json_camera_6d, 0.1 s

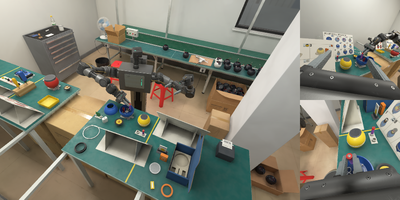R -192 38 1372, 69 65 30, -31 65 -69, 16. L 184 -90 1342, -81 42 -41, -59 -57 58, 110. Base. Camera 1140, 5 -73 -68
{"right": {"position": [-0.192, 0.038, 1.372], "rotation": [0.650, -0.386, -0.655, -0.311, 0.652, -0.692], "gripper": 0.016}, "left": {"position": [0.184, -0.090, 1.342], "rotation": [-0.012, -0.709, -0.705, -0.586, -0.566, 0.579], "gripper": 0.110}, "base": [0.000, 0.000, 0.000]}

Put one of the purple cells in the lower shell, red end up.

{"right": {"position": [-0.202, 0.038, 1.411], "rotation": [0.666, -0.425, -0.613, -0.235, 0.661, -0.713], "gripper": 0.000}, "left": {"position": [0.184, -0.089, 1.342], "rotation": [-0.012, -0.709, -0.705, -0.587, -0.566, 0.579], "gripper": 0.110}, "base": [0.000, 0.000, 0.000]}
